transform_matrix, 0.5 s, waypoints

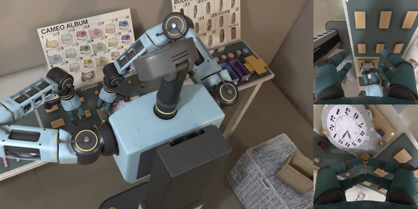R 396 44 54, 10 9 -99, -64 76 0, 8, tips 19 -12 109, 19 12 109, -19 5 107, -19 -5 107. L 349 188 140, 0 -18 -98, 100 -1 0, 70, tips 19 43 131, 19 -43 131, -19 -43 131, -19 43 131. Base. Camera -371 351 1204, 48 -36 -80, -46 -88 12
right matrix: -0.758 -0.644 0.102 0.396 -0.638 0.765 0.089 0.044 -0.136 0.002 -0.991 0.054; gripper: 0.008; thumb: 0.019 -0.012 0.109; index: 0.019 0.012 0.109; middle: -0.019 0.005 0.107; ring: -0.019 -0.005 0.107
left matrix: 0.010 1.000 -0.001 0.349 0.984 -0.010 -0.175 0.188 -0.175 0.001 -0.985 0.140; gripper: 0.070; thumb: 0.019 0.043 0.131; index: 0.019 -0.043 0.131; middle: -0.019 -0.043 0.131; ring: -0.019 0.043 0.131
base: 0.000 0.000 0.000

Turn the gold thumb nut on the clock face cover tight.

right matrix: -0.858 -0.500 0.117 0.399 -0.495 0.866 0.072 0.042 -0.137 0.003 -0.991 0.053; gripper: 0.000; thumb: 0.019 -0.004 0.103; index: 0.019 -0.001 0.101; middle: -0.019 -0.003 0.101; ring: -0.019 0.003 0.101
left matrix: 0.010 1.000 -0.001 0.349 0.984 -0.010 -0.176 0.188 -0.176 0.001 -0.984 0.140; index: 0.019 -0.043 0.132
